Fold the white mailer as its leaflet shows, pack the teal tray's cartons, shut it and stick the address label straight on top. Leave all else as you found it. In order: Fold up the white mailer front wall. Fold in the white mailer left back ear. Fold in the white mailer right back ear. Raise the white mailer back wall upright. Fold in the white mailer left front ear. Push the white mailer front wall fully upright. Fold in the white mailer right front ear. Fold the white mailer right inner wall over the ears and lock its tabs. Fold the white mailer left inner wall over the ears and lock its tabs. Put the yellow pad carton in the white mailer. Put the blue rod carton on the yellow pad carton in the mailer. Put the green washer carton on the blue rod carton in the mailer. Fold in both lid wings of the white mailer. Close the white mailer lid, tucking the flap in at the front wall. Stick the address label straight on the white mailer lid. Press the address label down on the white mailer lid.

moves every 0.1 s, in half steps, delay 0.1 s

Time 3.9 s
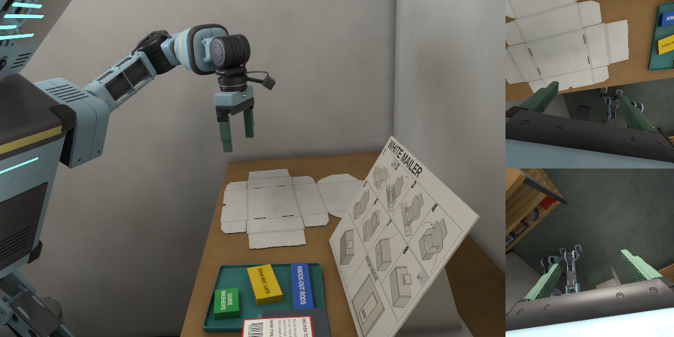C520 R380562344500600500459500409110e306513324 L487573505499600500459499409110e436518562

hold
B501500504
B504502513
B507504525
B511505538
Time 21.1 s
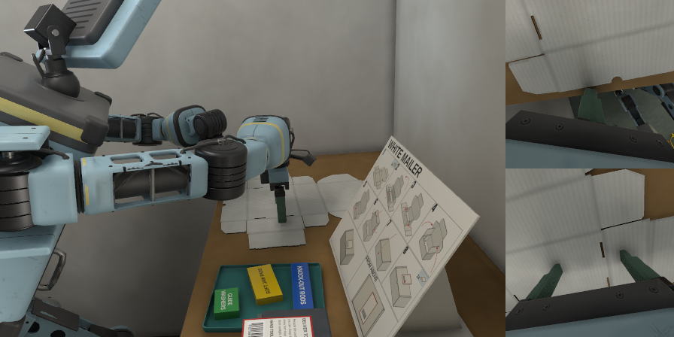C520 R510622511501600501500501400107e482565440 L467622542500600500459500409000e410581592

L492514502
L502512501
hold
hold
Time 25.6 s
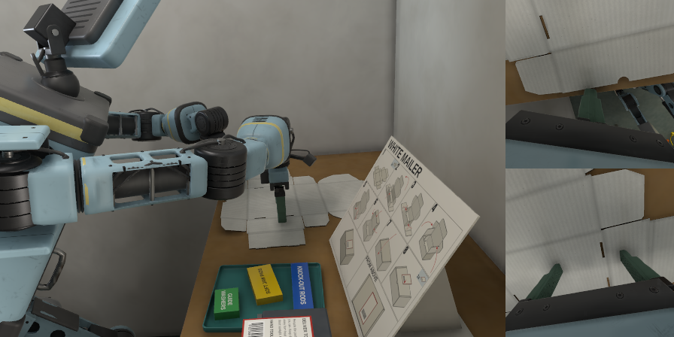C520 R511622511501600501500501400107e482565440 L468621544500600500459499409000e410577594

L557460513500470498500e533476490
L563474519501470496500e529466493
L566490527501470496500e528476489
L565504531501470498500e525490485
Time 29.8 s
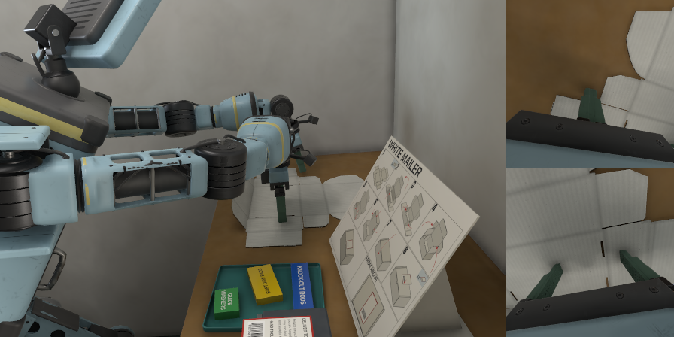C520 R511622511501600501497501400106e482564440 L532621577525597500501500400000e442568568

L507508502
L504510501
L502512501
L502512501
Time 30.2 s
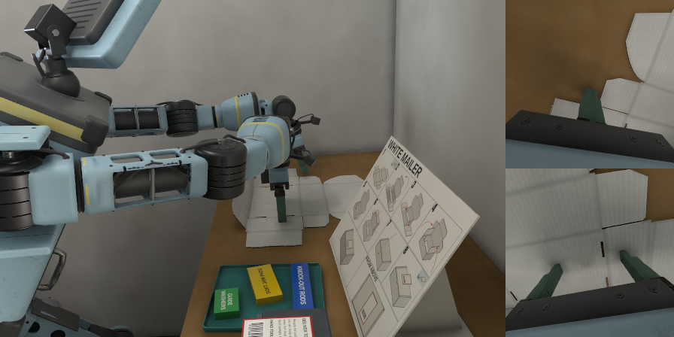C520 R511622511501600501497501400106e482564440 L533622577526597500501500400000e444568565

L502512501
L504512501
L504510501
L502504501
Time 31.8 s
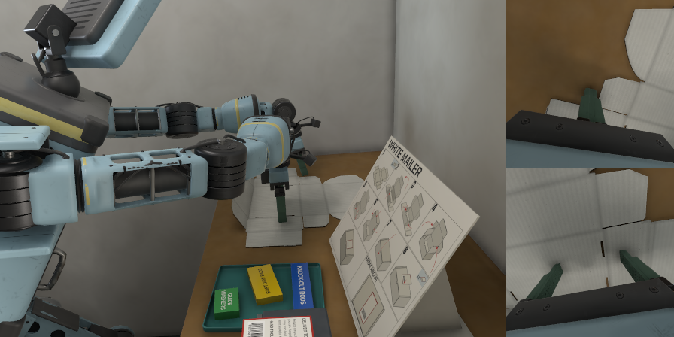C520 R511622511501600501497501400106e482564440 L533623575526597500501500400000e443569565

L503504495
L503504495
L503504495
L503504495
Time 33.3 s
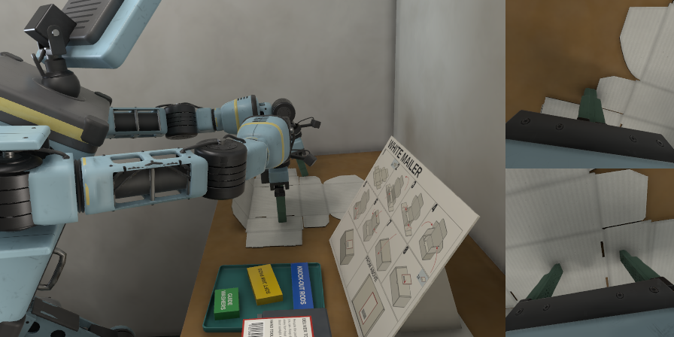C520 R511622511501600501498501400106e482564440 L533623573526597500501500400000e443570566

L504494491
L503480489
L502468485
L502468485
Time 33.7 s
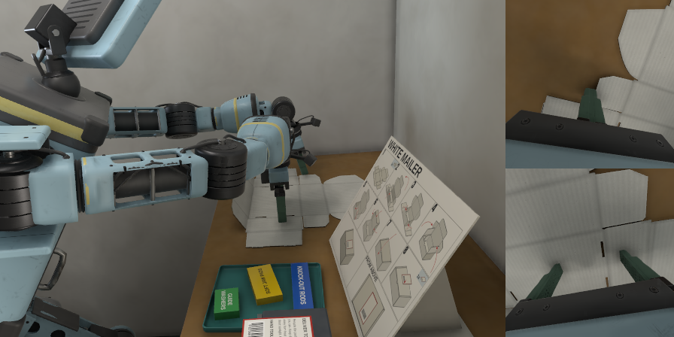C520 R511622511501600501498501400106e482564440 L533621573526597501501501400000e442569567

L505484503
L505506521
L504528524
L503544514
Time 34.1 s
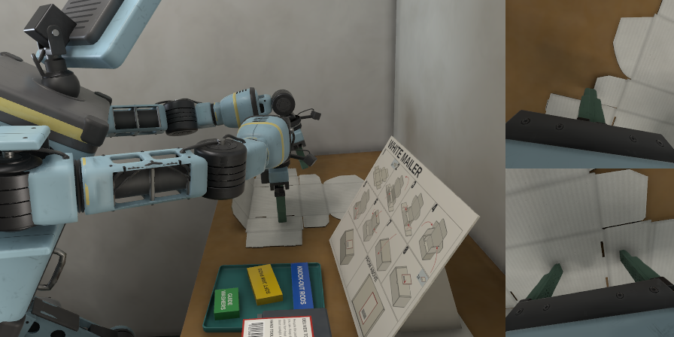C520 R511622511501600501498501400106e482564440 L533617573525597500501500400000e443567567

L503536497
L502514485
L502488483
L502470483
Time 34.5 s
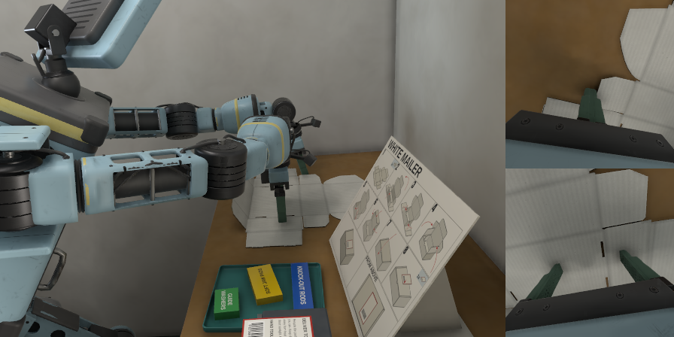C520 R511622511501600501498501400106e482564440 L533623574525597500501500400000e443570566

L501462471494502500500
L500462461490502500500
L500474452488500503500
L499486447484500504500
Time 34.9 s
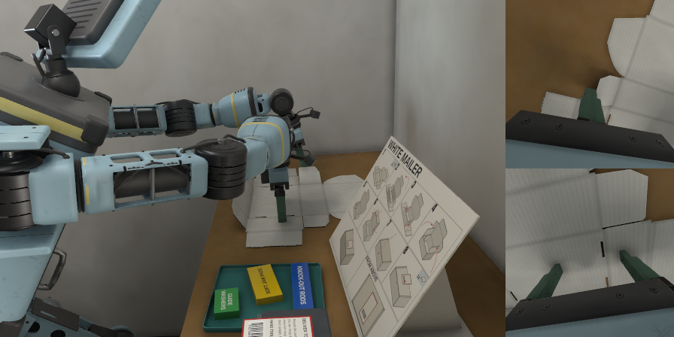C520 R511622511501600501498501400106e482564440 L533614569526596498501498400000e442567568

L500502444482502502500
L500506452484500502500e498506500
L500510452490500500500
L501516454494500500500
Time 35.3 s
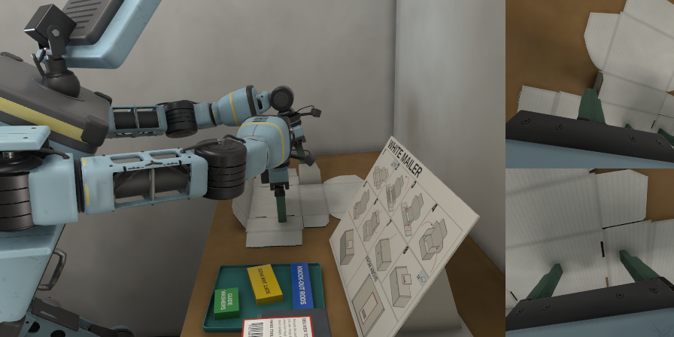C520 R511622511501600501498501400106e482565440 L532612558525596487501487401000e442568567

L501526456
L501534465
L502538475
L502538483
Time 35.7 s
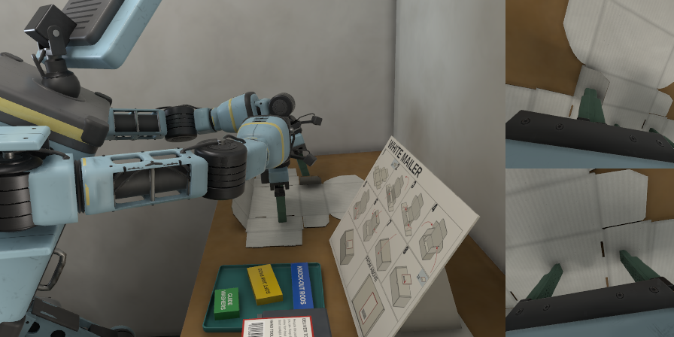C520 R511622511501600501498501400106e482565440 L531616548525596485501484401000e442572566

L502526493
L504510499
hold
hold
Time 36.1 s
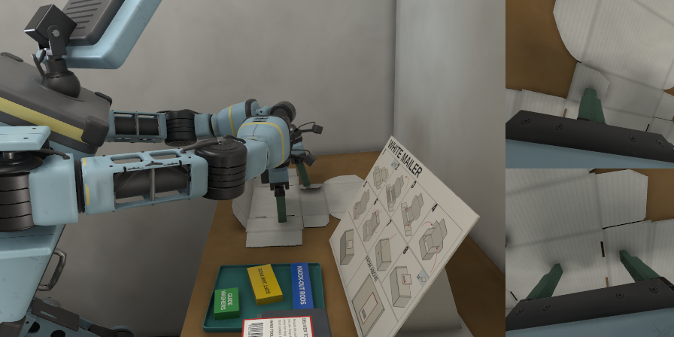C520 R511622511501600501498501400106e482565440 L531621546525596485501484401000e442575566

L503474497504502507500
L499448494507504513522
L481452490507506513500
R497536497498494500463 L459476492507506513540
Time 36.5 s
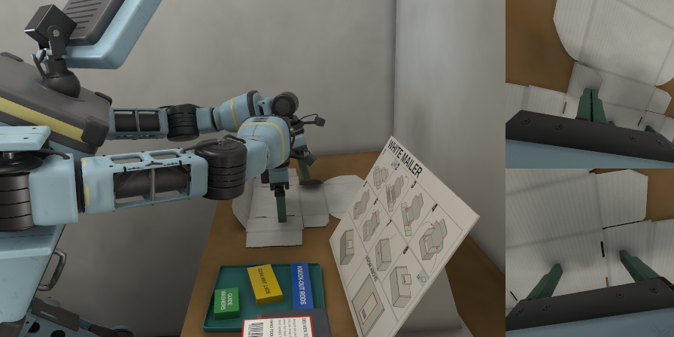C520 R511622511501600501498501400106e482565440 L530613545520597488500488401009e444570564

R500500492497494497500 L438498491507504513540e476504537
R508464482498496492460 L422514486508504515540
R526454456499498488464 L420524485508504515540
R538470431499500486460 L424530484510506514531
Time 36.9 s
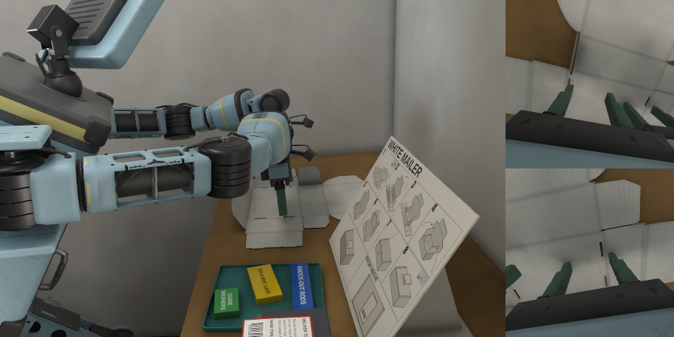C520 R512617509506600500499500400061e483563437 L516613542510599493497494400066e440571570

R546490419499502488469 L444542489510506514500
R549494416501502487461e526490415 L463550493507504513500
R547496416501502487500e520488417 L482534494504502509500
R541502426499502488500
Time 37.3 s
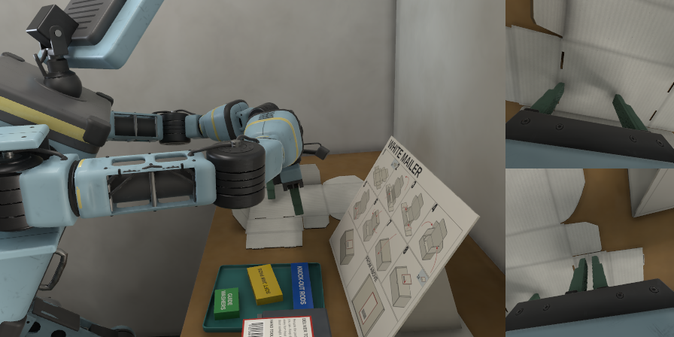C520 R522615490516599499498500400003e490560420 L505622540501600500494500400090e435576574

R527520452499502488500 L500500500
R511534479499502488500
R503524495
hold
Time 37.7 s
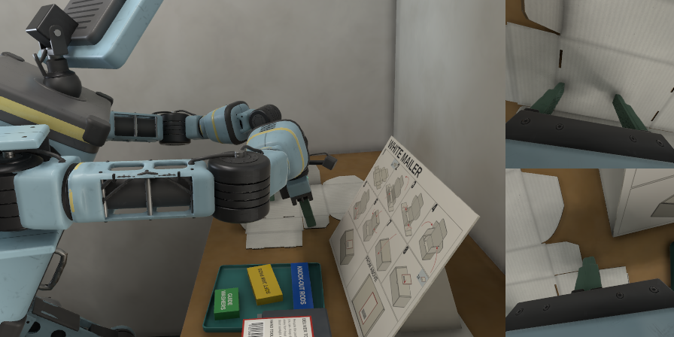C520 R527618482524597499496500400000e491561409 L505622540500600500493500400090e436576573

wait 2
R500502500
hold
R500502500 L498500499
R500502500 L496500499
hold
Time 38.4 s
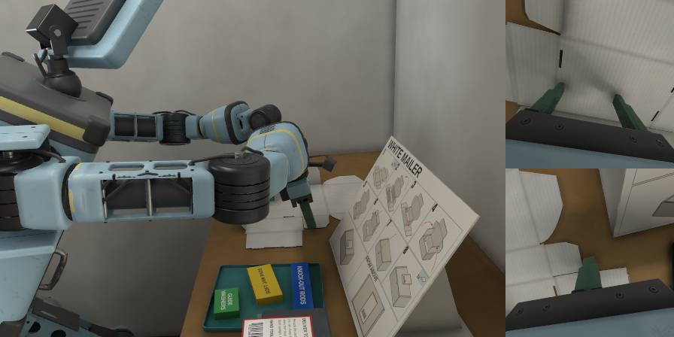C520 R527619481525597499496500400000e491562409 L504622540500600500493500400090e436576573

hold
hold
L500502498
L500508498
L500514500
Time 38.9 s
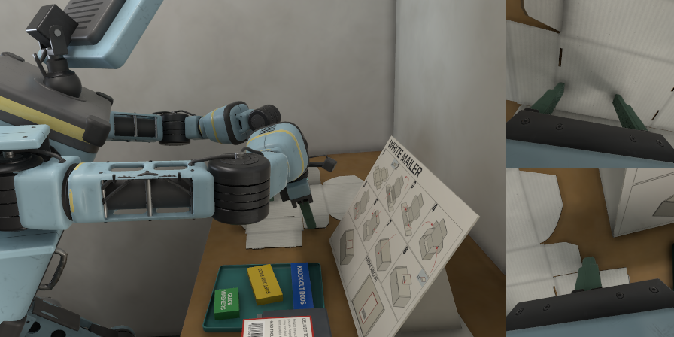C520 R527619481525597499496500400000e491562409 L504622540500600500493500400090e435577573

L500514500
L500516500
L500522500500500500500
L500528500
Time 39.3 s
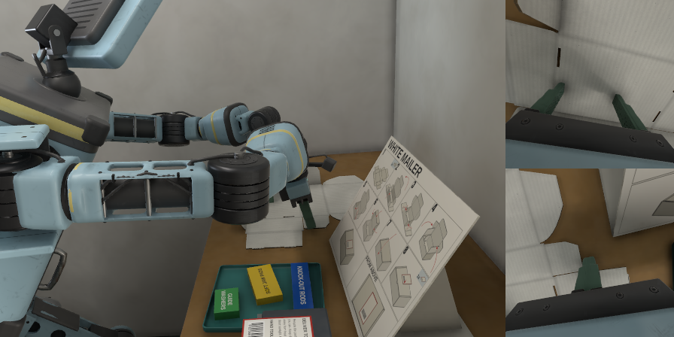C520 R527619481525597499496500400000e491562409 L504623540500600499493499400090e435577573

L500532500
hold
L500534500
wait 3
R501502498 L500536500
R499502496
